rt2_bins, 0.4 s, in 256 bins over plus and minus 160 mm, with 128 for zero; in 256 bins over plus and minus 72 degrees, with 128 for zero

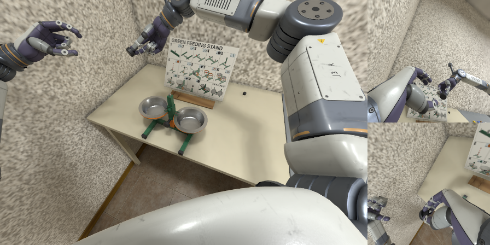R 644 10 1214, -35 88 -32, 73 4 -68, 5, tips 14 35 124, 24 55 125, 6 56 124, -10 43 56, -22 42 52. L 638 184 1253, -18 -95 -24, -80 28 -53, 48, tips 15 -16 125, 24 -79 125, 7 -79 125, -10 -40 66, -21 -39 60. Base. Head -16 52. Camera 122 -21 1414, 59 -17 -79, -28 -96 0

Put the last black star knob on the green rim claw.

0 126 171 157 137 148 110 255 128 128 128 128 128 128 128 128 128 128 128 128 128 128 128 130 136 140 113 145 142 128 128 128 128 128 128 128 128 128 128 128 128 128 128 128 128 128 128 128 128 128
